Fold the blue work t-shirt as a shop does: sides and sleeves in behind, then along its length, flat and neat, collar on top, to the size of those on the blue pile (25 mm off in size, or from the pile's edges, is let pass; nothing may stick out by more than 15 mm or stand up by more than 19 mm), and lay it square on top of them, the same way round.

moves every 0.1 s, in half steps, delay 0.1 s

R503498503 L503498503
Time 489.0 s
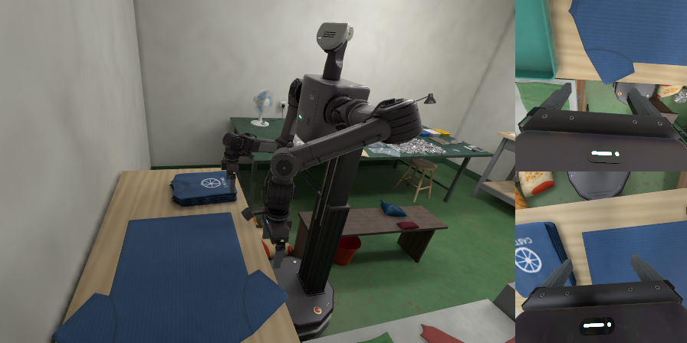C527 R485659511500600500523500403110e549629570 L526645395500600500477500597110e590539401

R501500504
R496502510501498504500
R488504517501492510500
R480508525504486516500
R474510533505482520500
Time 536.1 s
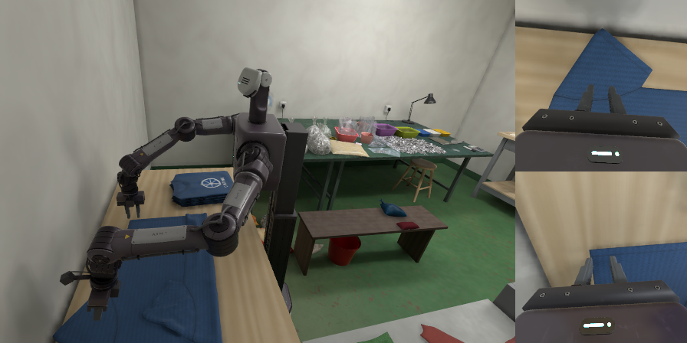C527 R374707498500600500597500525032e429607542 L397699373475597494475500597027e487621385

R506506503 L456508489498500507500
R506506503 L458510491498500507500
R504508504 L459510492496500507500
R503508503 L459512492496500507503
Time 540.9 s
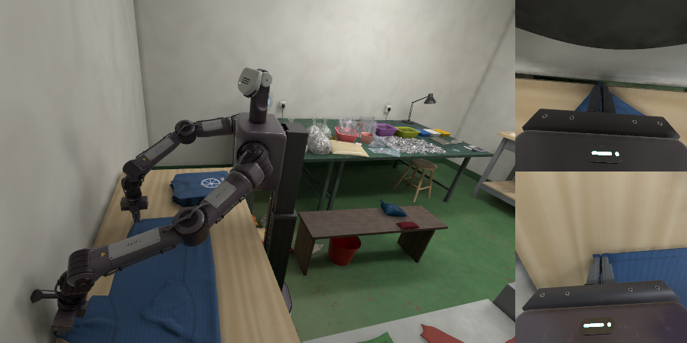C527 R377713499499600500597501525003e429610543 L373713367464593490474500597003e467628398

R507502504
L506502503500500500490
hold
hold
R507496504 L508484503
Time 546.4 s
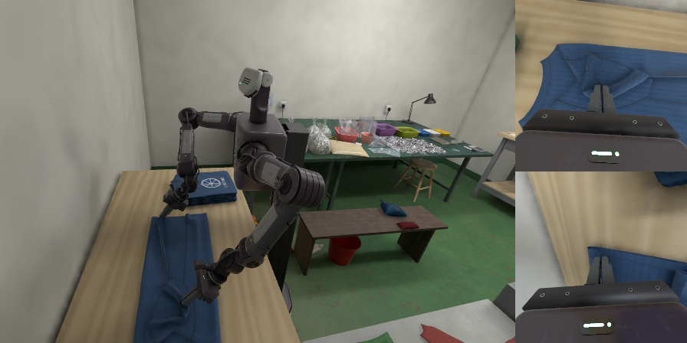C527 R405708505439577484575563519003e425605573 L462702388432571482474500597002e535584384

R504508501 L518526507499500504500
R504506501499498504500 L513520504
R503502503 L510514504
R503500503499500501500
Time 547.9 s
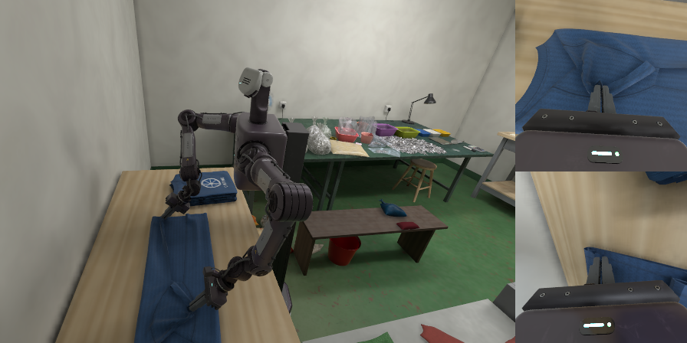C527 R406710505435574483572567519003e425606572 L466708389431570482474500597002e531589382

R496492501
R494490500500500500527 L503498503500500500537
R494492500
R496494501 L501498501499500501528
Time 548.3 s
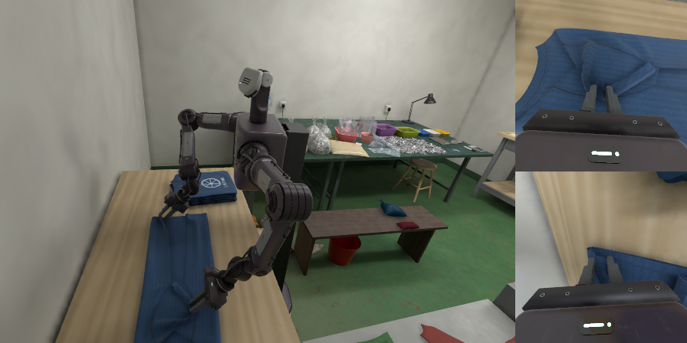C527 R404708505436575483572567519030e425605572 L466708389431570482474500597031e531589382

hold
hold
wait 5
L501496501501500499500
R501494501503500489500 L499486501503500494500
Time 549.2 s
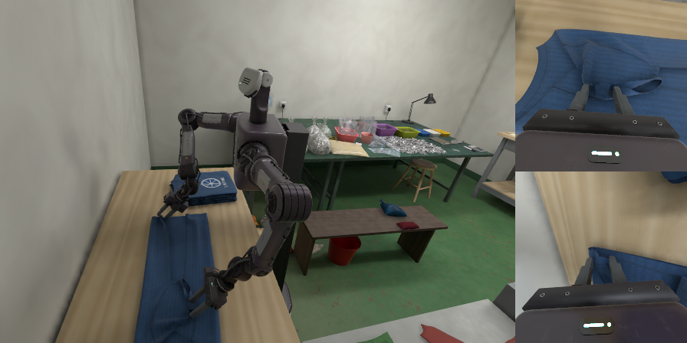C527 R404708505436575483572567519030e425605573 L466708389431570482475500597045e531589382

R501488501506500475500e503482509 L493474501503500489495
R501490501508500470500 L483470500505500485500
R503496503509500469500 L473472498506500480487
R504500504508500468500 L465486495506500477500
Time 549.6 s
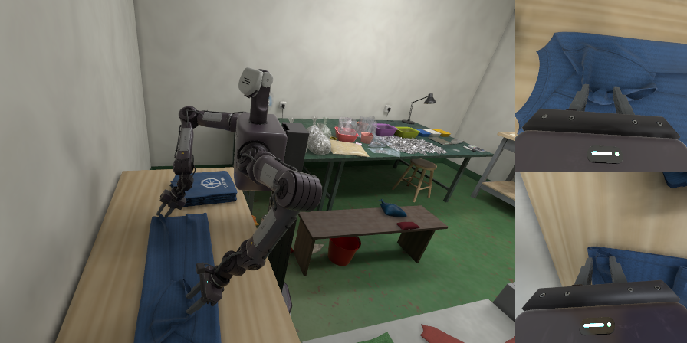C527 R404707505452587488584549523030e426601574 L462703388439578484474500597045e536581386

R506502503508500468500 L459500492506500477481
R507504502509500469500 L461514494505500479500
R510504502508500470500 L470522495503500480500
R513506504506500472500 L484524498503500483500
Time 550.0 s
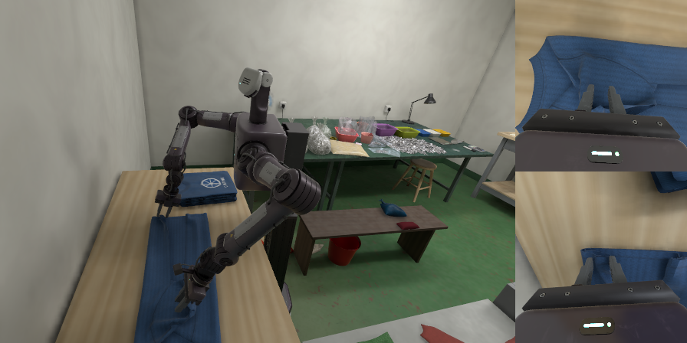C527 R405708505474596493593526525030e425601573 L453705387452587487474500597026e533585384

R514506506508500473500 L500522503503500486500
R515506505506500475500e498502477 L513516507503500492500
R518504505505500479500 L521510507501500496500
R520504506505502482500 L527504508500500497500
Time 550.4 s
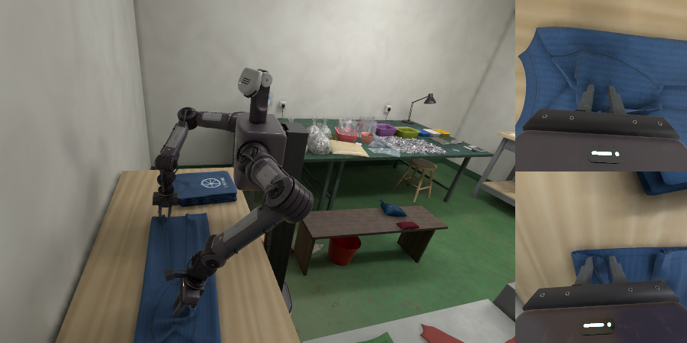C527 R408709506493600498596507526030e425602570 L455709387458590489474500597026e531587382

R523504506505500485500 L530500508
R521502507503500489500 L528500509
R521502507503500492500 L527500508e513496504
R524502508502500493500 L528498506
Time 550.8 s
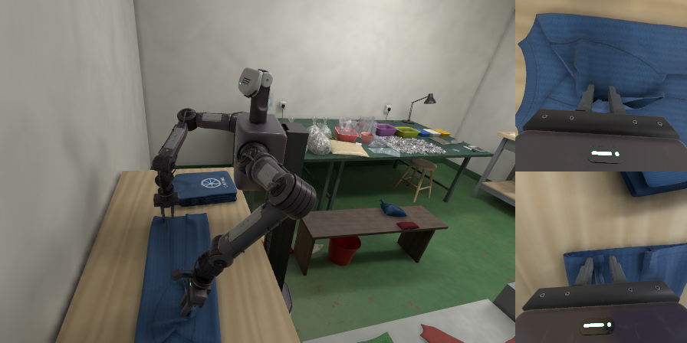C527 R413710507503600501597497525030e425603569 L460710388459591489474500597026e533585383

R524500508500500492500 L528498506
R524500508502500490500 L530500508
R524498508503500492500 L530500505
R523496506503500494500 L528500506
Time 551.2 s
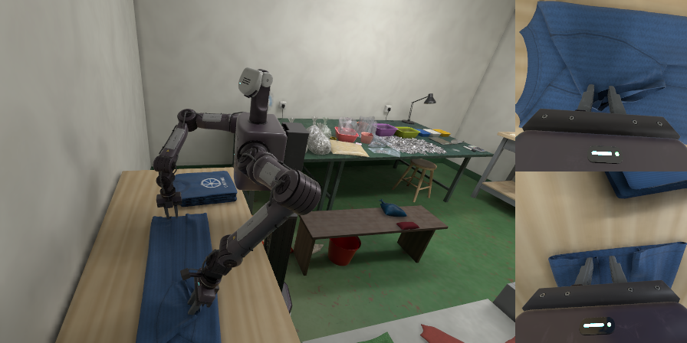C527 R418710508509600503596490525030e425604569 L466710389459591489474500597026e535583385

R524494508501500496500 L528500506
R524488508500500497500 L530498505
R524482508 L530498505
R524474508499500501500 L527496508501500499500
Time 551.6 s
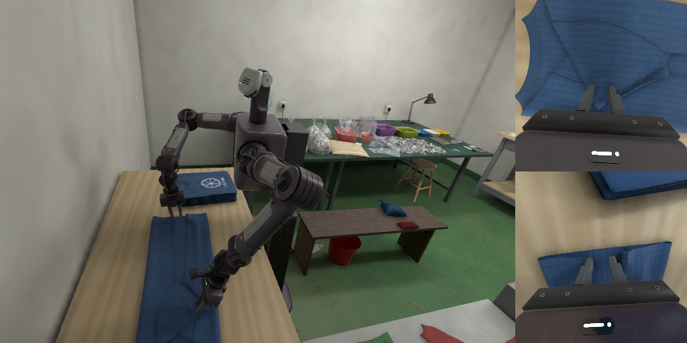C527 R422708509511599503596488525030e425603571 L472710390459591489474500597026e536580386

R523468506499500504500 L528492509501500496500
R523466506498500507500 L528480512500502492500
R524468508498500507500e503474511 L525468515502502487500
R521470507497500508500e503476514 L519456517505500485500
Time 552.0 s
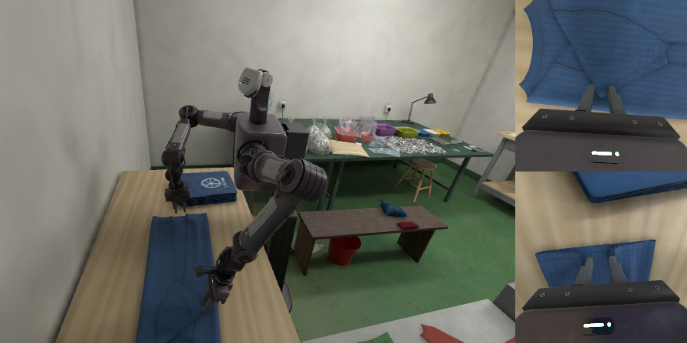C527 R427701510507600502596493525030e426599575 L478706392465593491475500597026e539575389

R520474506497500508500 L514450520505500485500
R517480506497500508500 L507454521505500485500
R514486506498500507500 L502464520503500486500
R508492503500500506500 L500480511
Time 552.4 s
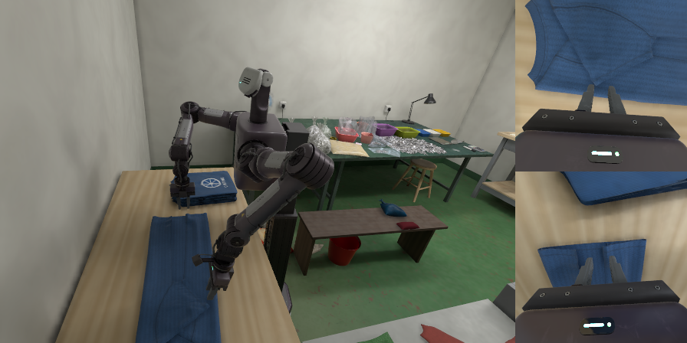C527 R431697512501600500597499525030e426596578 L479697397475597493475500597026e541569393

hold
hold
hold
B499500499
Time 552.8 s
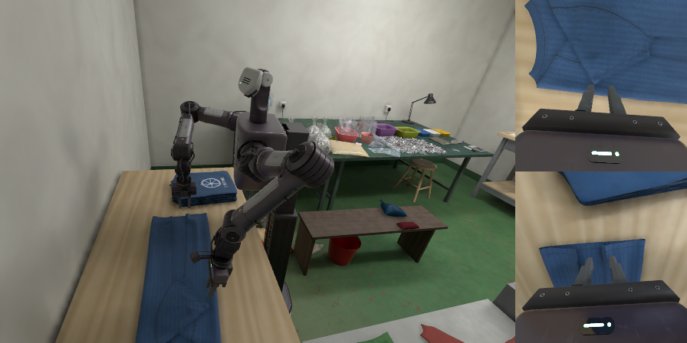C527 R431696511500600500597500525030e426596578 L479696397476597494475500597026e542568393

B490500495
B476499487
R508496503 L508496503500500500500 B463499481
R513494504499500501500 B458500479
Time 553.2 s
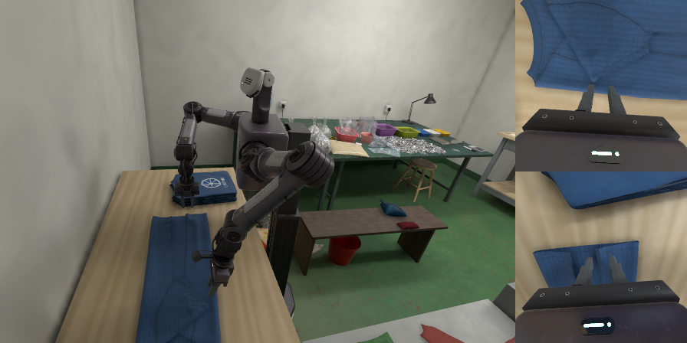C527 R439697516500600500598500522030e438596582 L484696399477597495478500598026e547568394

R508496503 B463500482
B478500489
hold
hold
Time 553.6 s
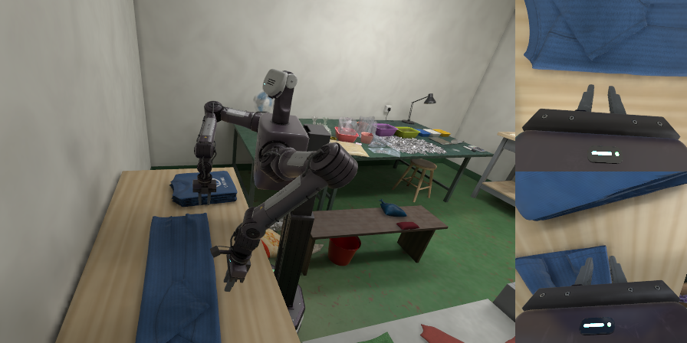C527 R453696520499600500598501518030e451596586 L493696402475597495482500598026e553569394

hold
hold
hold
hold
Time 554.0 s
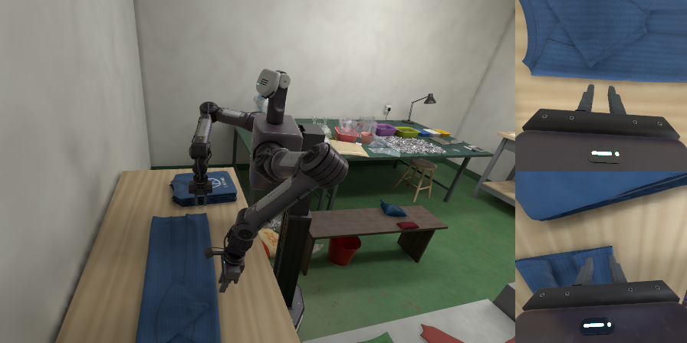C527 R450697520500600500598500518030e450596586 L490696402476597495482500598026e552568394

hold
hold
hold
hold
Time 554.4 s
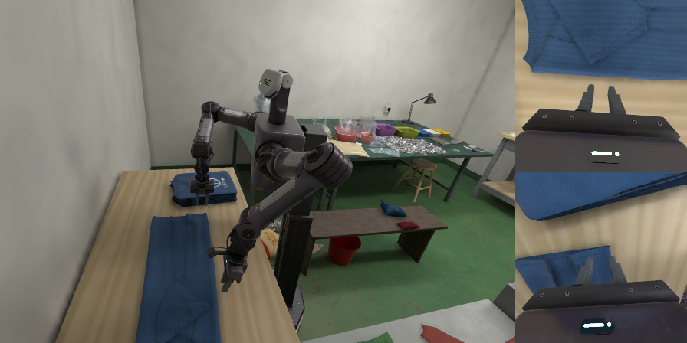C527 R450697519500600500598500518030e451596586 L491696402476597495482500598026e552568394

R504498501500498500500 L497496503499506499500
R504498501500494500500 L490494507499512499500
R501500501500490500500 L480494508499518496500
R500502500500486500500 L472494508499524493500
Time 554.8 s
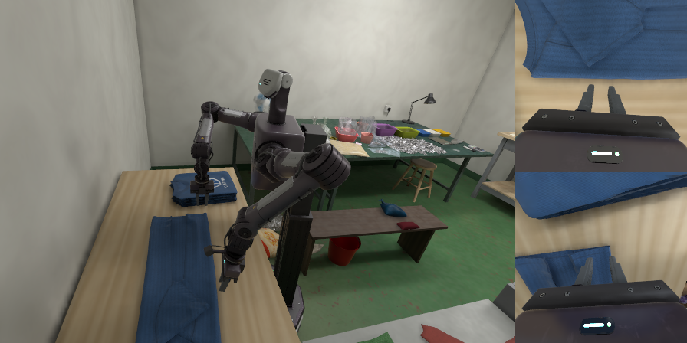C527 R451697519500600500597500523030e450596586 L488695403478597497490501599026e551570392

R500502500500484500500 L464492512497528491500
R501502501500484500500 L463490516497530491500
R504502501499484501500 L463490516497532491500
R503502500499482501500 L463492519497532491500
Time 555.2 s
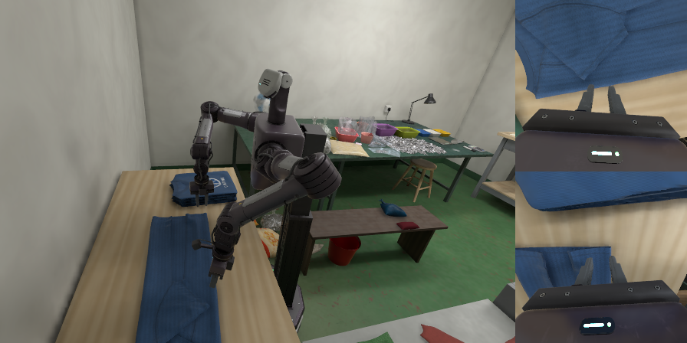C527 R451697519500600500594500534030e450595586 L480694405484599500513503599026e545575388

R503500500500482500500 L463492519497532491500
R501500499500482500500 L463492519497532491500
R501502499500484500500 L464494521497532491500
R503502500500484500500 L464494523497532491503
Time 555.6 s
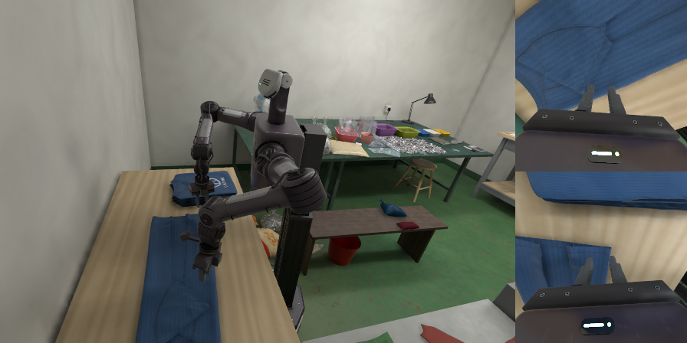C527 R451698519500600500588500547030e450595585 L471693409490600501537502593026e536585383

R501502501500482500500 L464494523497532491500
R501502501500482500500 L464494523497532491500
R503502500500484500500 L464496523497532491500
R503502500500484500500 L464498526496532493500
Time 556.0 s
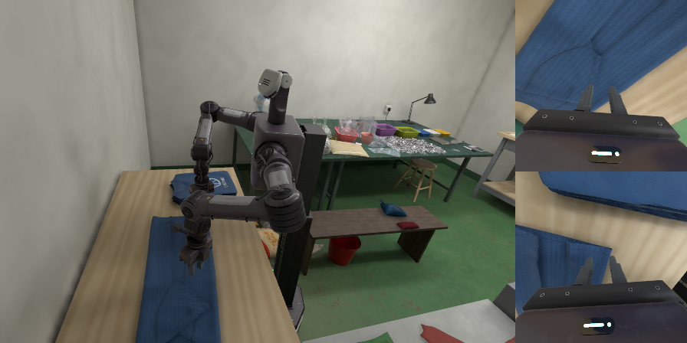C527 R451698518500600500581500558030e450595584 L463692414497600501559501581029e526599381

R501502501500482500500 L464498529497532494500
R501502501500482500500 L464498529500532497500e446550507
R503500500500484500500 L464498529500530500500e449522508
R503500500499486501500e499492493 L466498528499528501500e449506508
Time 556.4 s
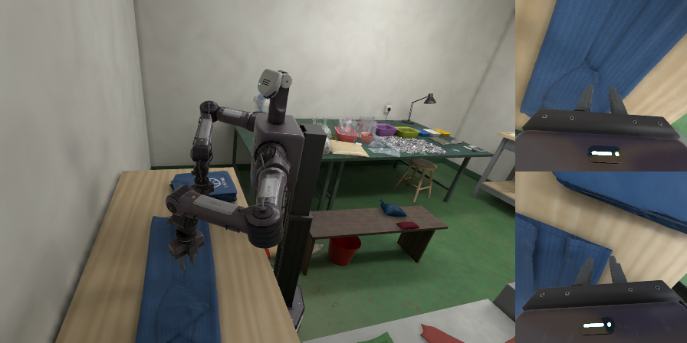C527 R451699518500600500573500568030e450594583 L454692420500600501576499564029e515609382

R503502500499486501500 L465498530499530501500e449504510
R503502500500484500500 L464498535500532500500e442500514
R503502500500482500500 L461498537500532500500e443502516
R500500500500482500500 L457496539499532501500e443504519
